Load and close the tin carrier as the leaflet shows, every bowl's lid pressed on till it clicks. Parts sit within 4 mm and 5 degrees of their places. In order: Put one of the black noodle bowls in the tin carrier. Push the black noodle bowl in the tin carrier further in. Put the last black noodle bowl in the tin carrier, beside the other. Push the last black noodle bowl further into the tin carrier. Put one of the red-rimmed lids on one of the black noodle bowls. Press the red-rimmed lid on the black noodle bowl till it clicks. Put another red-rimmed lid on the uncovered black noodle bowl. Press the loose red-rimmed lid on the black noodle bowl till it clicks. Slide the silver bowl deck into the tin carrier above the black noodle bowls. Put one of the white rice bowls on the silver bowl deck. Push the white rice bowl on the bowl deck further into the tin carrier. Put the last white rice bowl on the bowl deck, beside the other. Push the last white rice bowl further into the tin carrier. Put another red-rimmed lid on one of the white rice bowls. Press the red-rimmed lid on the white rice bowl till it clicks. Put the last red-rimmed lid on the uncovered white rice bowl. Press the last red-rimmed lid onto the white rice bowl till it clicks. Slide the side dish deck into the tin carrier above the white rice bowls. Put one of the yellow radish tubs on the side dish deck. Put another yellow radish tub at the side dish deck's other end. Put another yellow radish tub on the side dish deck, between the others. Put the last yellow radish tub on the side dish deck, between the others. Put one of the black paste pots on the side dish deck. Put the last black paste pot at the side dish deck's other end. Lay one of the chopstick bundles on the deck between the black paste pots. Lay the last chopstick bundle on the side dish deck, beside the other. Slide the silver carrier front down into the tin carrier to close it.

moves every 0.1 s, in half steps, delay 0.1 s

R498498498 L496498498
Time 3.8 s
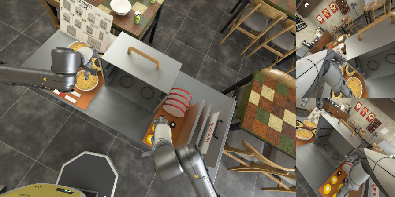C569 R534668270500600500519500598104t509490633i525612635m507613635r489613631e579639177 L458664347500600500481500402104t509510633i525388635m507387635r489387631e365632308

Lt501495501i500497499m500499500
Lt504473505i501484493m500490499r500496499
Lt511435500i503469481m499475495r498487496
Lt517407479i503465474m499463487r495468484
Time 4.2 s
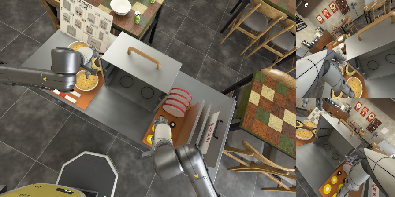C569 R534668270500600500519500598104t509490633i525612635m507613635r489613631e579639177 L458664347500600500481500402098t511494637i526377631m507381635r489384631e365632308

Lt517416465i503474478m498461478r494468482
Lt511450469i501487488m499478485r494473479
Lt505480483i501495494m499489490
Li500497496m500495494
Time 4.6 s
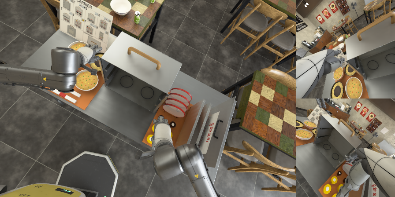C569 R534668270500600500519500598104t509490633i525612635m507613635r489613631e579639177 L458664347500600500481500402041t529401606i528348608m505339615r482347609e365632308

Lt501496496
Rt501505501i500504499m500501500
Rt504527505i501516493m500510499r500504499
Rt511565500i503531482m499525495r498513496
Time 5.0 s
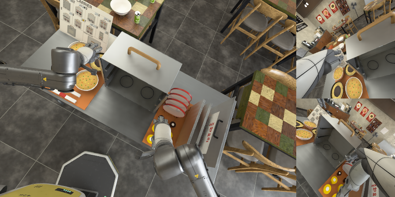C569 R534668270500600500519500598104t509494634i525614634m507613635r489613631e579639177 L458664347500600500481500402038t530396602i528348609m505335610r481344605e365632308

Rt517593479i504536474m499537487r495532484
Rt517584465i503525479m498539478r494532482
Rt511550469i501511489m499521485r495527479
Rt505520483i500505494m499511490
